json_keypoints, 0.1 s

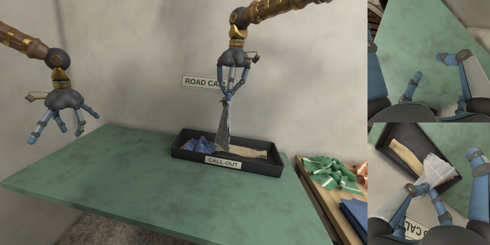R 784 -191 330, -1 0 -100, 0 100 0, 0, tips 0 -9 180, 115 0 177, 0 10 180, -116 0 177. L 517 428 148, 0 0 -100, 11 99 0, 55, tips 0 37 179, 146 0 157, 0 -37 179, -146 0 157. Base. Camera -42 -196 485, 90 22 -36, 26 -96 6
{"right": {"points": [784.2, -190.8, 450.3, 783.6, -200.6, 330.3, 783.5, -180.6, 330.3], "thumb": [0.0, -9.4, 180.5], "index": [115.3, -0.3, 176.9], "middle": [-0.1, 10.1, 179.8], "ring": [-115.6, 0.0, 177.3]}, "left": {"points": [517.4, 428.2, 267.5, 521.4, 465.5, 147.6, 513.5, 391.3, 147.5], "thumb": [0.0, 36.9, 179.1], "index": [146.4, 0.1, 157.2], "middle": [0.1, -37.3, 178.6], "ring": [-146.0, -0.1, 157.3]}, "base": [0.0, 0.0, 0.000]}

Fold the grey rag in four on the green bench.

{"right": {"points": [784.0, -190.7, 450.5, 783.4, -200.6, 330.5, 783.3, -180.6, 330.5], "thumb": [0.0, 4.6, 172.3], "index": [115.0, -0.3, 177.1], "middle": [-0.1, -7.6, 169.6], "ring": [-115.2, 0.0, 177.4]}, "left": {"points": [517.4, 428.3, 267.5, 521.4, 465.6, 147.5, 513.5, 391.3, 147.4], "thumb": [0.0, 37.0, 179.1], "index": [146.8, 0.1, 157.4], "middle": [0.1, -37.4, 178.6], "ring": [-146.4, -0.1, 157.9]}}
